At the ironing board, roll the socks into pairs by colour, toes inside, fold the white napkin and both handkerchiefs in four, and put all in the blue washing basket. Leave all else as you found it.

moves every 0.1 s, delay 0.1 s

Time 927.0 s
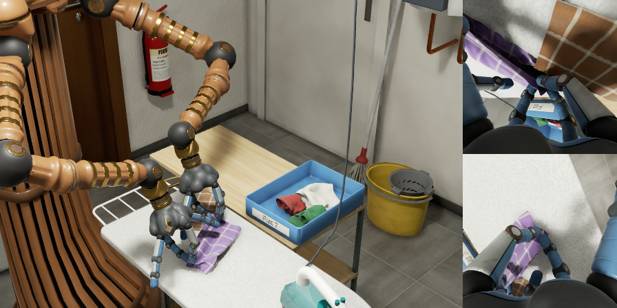C531 R459797609537591481426541553000t500489679i646500657m500506675r354500657e362685562 L476796654531591472424541550000t500504675i639500661m502486680r465500679e483710771

hold
hold
hold
hold
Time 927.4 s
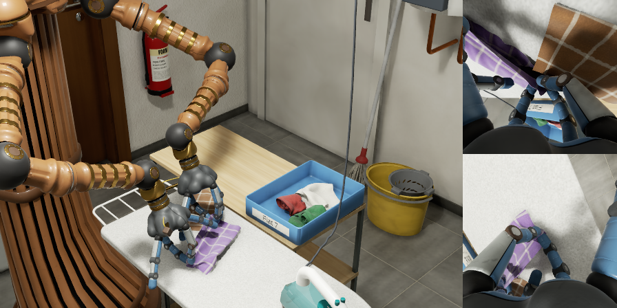C531 R459798609537591480426542553000t500489679i646500657m500506675r354500657e362686562 L475797655532591472424542550000t500504675i639500661m502486680r465500679e482710771

hold
R501500500 L501500501
R503500500 L503501500
R505501500 L504501500
R505501499 L504500500
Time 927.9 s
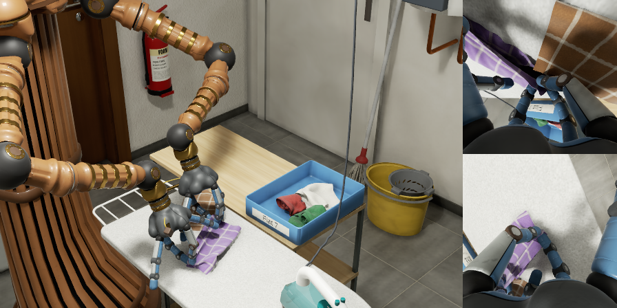C531 R460798608537591480426542553000t500489679i646500657m501506675r354500657e363686563 L476797654532591472424542550000t500504675i639500661m502486680r465500679e482710771

hold
hold
hold
Rt500492500m500508504
hold
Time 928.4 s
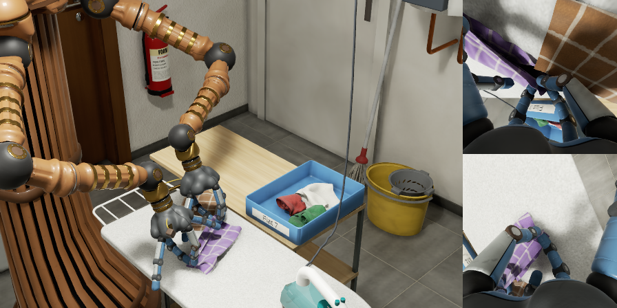C531 R461798608537591480426542553000t500489679i646500657m501506675r354500657e364686563 L477797654532591472424542550000t500504675i639500661m502486680r465500679e482710771

Rt500492500
Rt500491500
Rt500491500
Rt500491499
